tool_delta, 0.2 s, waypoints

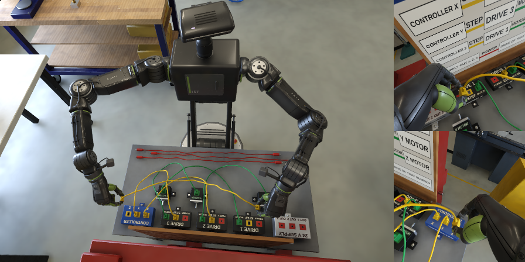R -387 966 211, 37 93 0, 0 0 -100, 4, tips 15 34 124, 16 61 125, 7 45 62, -10 43 56, -22 42 50. L 168 962 167, -35 93 8, 14 -3 99, 4, tips 15 -33 124, 16 -60 125, 7 -45 63, -10 -43 56, -22 -41 51. Base. Camera 1137, -7 88 47, 100 8 0

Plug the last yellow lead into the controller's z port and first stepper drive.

R483525514499518502496t505528488i506470487m500500500r500500500l501500500 L505470524502518500496t505466483i507535481m500500500r500500500l500500500 B500500500
